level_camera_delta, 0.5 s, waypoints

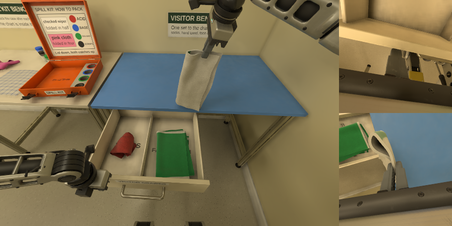R 124 208 467, -15 94 31, 5 -31 95, 4. L -247 541 127, 0 100 0, 100 0 -5, 0. Base. Head 0 48. Camera 1295, 0 74 67, 100 0 0

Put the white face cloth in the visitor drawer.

R425565488489499505496 L500500500499500500500 B501500500 E500501
